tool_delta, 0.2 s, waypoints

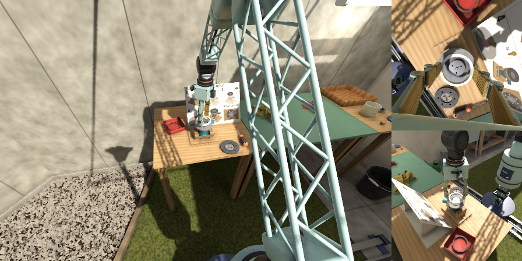R 51 613 796, 0 100 0, 41 0 91, 91. Base. Camera 778, 0 67 74, 100 0 0

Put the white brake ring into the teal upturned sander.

R501500503500500500491 B500500500
